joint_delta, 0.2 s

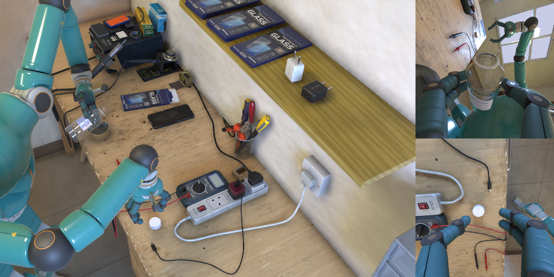R joints 124 33 -72 79 95 -95 -149, 530 44 103, 0 1 -100, -73 -68 0, 50, tips 0 -34 146, 12 33 147, -12 33 147. L joints 48 138 -107 132 -148 -79 -12, 213 338 114, 52 -83 -19, -12 -29 95, 49, tips 0 34 145, 12 -31 146, -12 -34 146. Torso joints 328. Camera 846 -644 1178, -15 68 -72, 97 25 3

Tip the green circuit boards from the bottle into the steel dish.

R483461484468477528499501t500500500i500500500m500500500 L422490450528502486426485t500484497i500511498m500513498
